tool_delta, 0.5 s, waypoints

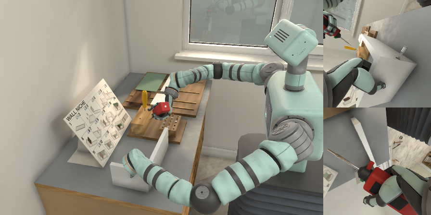R -49 659 998, -89 27 -36, 44 68 -59, 20, tips 15 6 104, 18 42 100, 4 35 92. L -134 826 814, -37 92 11, -28 0 -96, 11, tips 12 -25 104, 21 -48 105, 4 -49 106. Base. Camera 912, -1 52 85, 100 2 0

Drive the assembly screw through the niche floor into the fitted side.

R409603491477487443486t500506501i498485490m499487484 L501501502500500500489t507459475i495519491m500520488 B500500500
